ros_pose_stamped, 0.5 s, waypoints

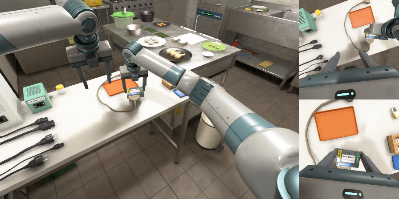R 798 -292 57, 27 -8 -96, -27 -96 0, 91. L 690 -100 230, 29 -4 -96, -7 -100 2, 78. Camera 133 -41 586, 68 -35 -65, -46 -89 0
right_pose: {position: {x: 0.7984, y: -0.2923, z: 0.0571}, orientation: {x: 0.981, y: -0.135, z: 0.139, w: 0.021}}
right_gripper: {position: 0.0907}
left_pose: {position: {x: 0.6896, y: -0.1003, z: 0.2304}, orientation: {x: 0.989, y: -0.033, z: 0.146, w: 0.014}}
left_gripper: {position: 0.0779}

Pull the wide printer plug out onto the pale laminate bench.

right_pose: {position: {x: 0.8422, y: -0.3009, z: 0.1037}, orientation: {x: 0.982, y: -0.127, z: 0.138, w: 0.014}}
right_gripper: {position: 0.0805}
left_pose: {position: {x: 0.7225, y: -0.2355, z: 0.1459}, orientation: {x: 0.892, y: -0.103, z: 0.436, w: 0.059}}
